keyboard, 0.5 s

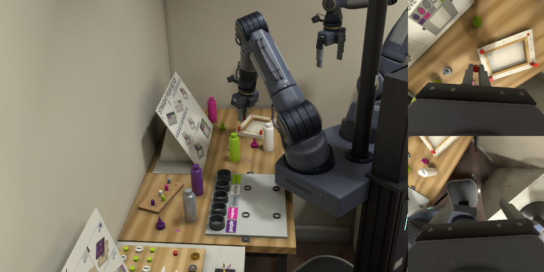R 453 620 1710, 0 100 0, 79 0 61, 110. L 111 851 1717, -13 98 15, 77 1 63, 12. Base. Camera 951, -3 48 88, 100 6 0

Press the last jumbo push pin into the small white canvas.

L> d37 f21 w114 e17 x12
